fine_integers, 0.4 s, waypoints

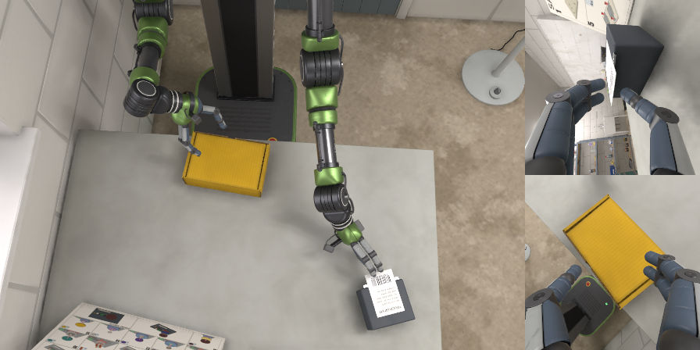R 449 -43 146, 36 47 -81, 75 -66 -5, 89, tips 0 -54 146, 12 53 147, -12 52 147. L 786 428 79, 79 59 -16, -16 -4 -99, 21, tips 0 20 145, 12 -18 146, -12 -19 147. Base. Camera 967 145 1435, -31 -2 -95, -5 100 -1
44915,-4326,14648,-24988,-10997,-7798,8909,0,-5371,14570,1152,5260,14664,-1152,5235,14696,78614,42836,7860,-15560,8426,-6358,2147,0,1993,14542,1152,-1843,14626,-1152,-1885,14682,0,0,0

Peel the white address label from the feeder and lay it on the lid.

44895,-4335,14649,-24980,-10992,-7800,8921,0,-5338,14604,1152,5276,14660,-1152,5247,14689,79714,43692,7570,-15609,8450,-6360,2069,0,1806,14546,1151,-1710,14631,-1151,-1638,14686,-4,6,2
